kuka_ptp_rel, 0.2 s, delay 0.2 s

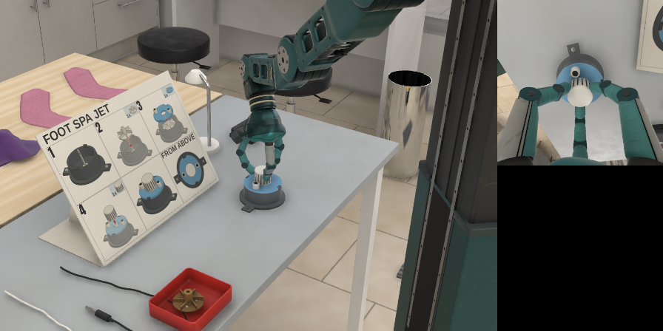R joints 77 43 29 4 -112 6, 183 -417 77, -1 0 -100, 13 -99 0, 35, tips 0 -25 152, 22 13 152, -23 13 152. Torso joints 811. Base. Camera 441 980 899, -14 -86 -50, -99 15 2

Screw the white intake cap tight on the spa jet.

PTP_REL {A1 2.62, A2 -5.20, A3 9.89, A4 11.19, A5 3.83, A6 21.01}
GRIP(20.1)
